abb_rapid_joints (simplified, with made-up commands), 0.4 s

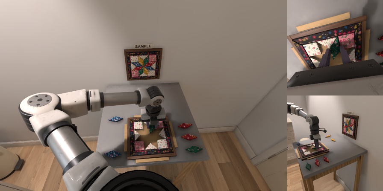R joints -50 93 104 126 95 76 104, 616 -79 32, 0 -1 -100, 0 -100 1, 31. Torso joints 666. Base. Head -4 46. Camera 250 -6 639, 70 -5 -72, -8 -100 0
MoveAbsJ [-50.1,93.5,103.6,126.0,95.3,76.5,104.0], v10, fine, tool0;
g_MoveTo 30.9;
Set_torso [665.8];
Set_base [0.0,0.0,0.0];
Set_head [-4.4,45.8];

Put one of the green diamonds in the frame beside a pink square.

g_MoveTo 43.9;
Set_base [0.1,0.0,0.0];
